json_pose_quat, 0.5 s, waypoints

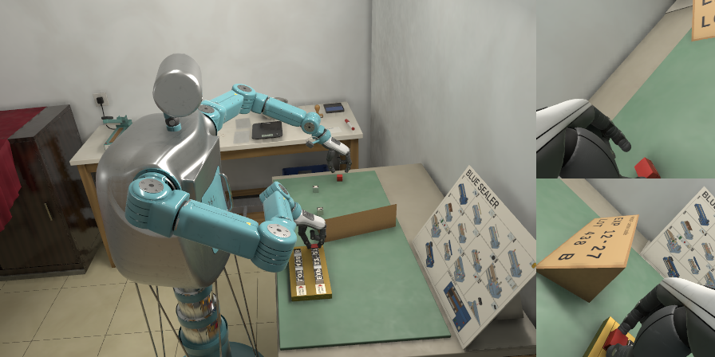R 401 56 46, 0 0 -100, 99 12 0, 6, tips 15 32 124, 16 62 125, 6 45 63. L 482 519 61, 0 0 -100, -100 3 0, 22, tips 15 -21 124, 15 -73 125, 7 -44 74. Base. Camera 498 -1062 912, -17 86 -48, 99 14 -10
{"right": {"position": [0.401, 0.056, 0.046], "rotation": [0.000, -0.662, -0.749, -0.001], "gripper": 0.006, "thumb": [0.015, 0.032, 0.124], "index": [0.016, 0.062, 0.125], "middle": [0.006, 0.045, 0.063]}, "left": {"position": [0.482, 0.519, 0.061], "rotation": [0.000, 0.696, -0.718, 0.002], "gripper": 0.022, "thumb": [0.015, -0.021, 0.124], "index": [0.015, -0.073, 0.125], "middle": [0.007, -0.044, 0.074]}, "base": [0.000, 0.000, 0.000]}

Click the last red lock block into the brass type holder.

{"right": {"position": [0.401, 0.057, 0.048], "rotation": [0.001, -0.662, -0.749, -0.001], "gripper": 0.010, "thumb": [0.016, 0.030, 0.124], "index": [0.016, 0.065, 0.125]}, "left": {"position": [0.481, 0.518, 0.036], "rotation": [0.000, 0.699, -0.715, 0.002], "gripper": 0.012, "thumb": [0.015, -0.030, 0.123], "index": [0.016, -0.063, 0.124]}}
